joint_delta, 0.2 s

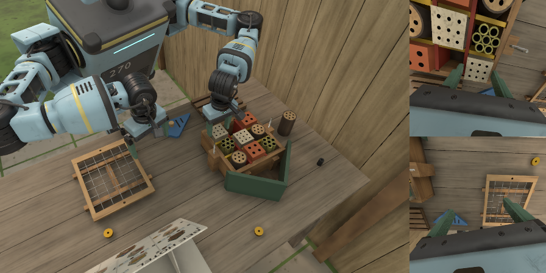R joints 130 45 -95 117 101 -90 72, 437 -182 1000, 0 0 -100, 0 -100 0, 110. L joints 117 21 -94 94 90 -86 56, 506 61 921, 0 -1 -100, -28 -96 1, 63. Torso joints 412. Base. Camera 891 -446 1651, -42 47 -77, 73 68 2

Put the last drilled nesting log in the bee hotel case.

R500499500499500500501500 L519530518512522474477503 B500500500
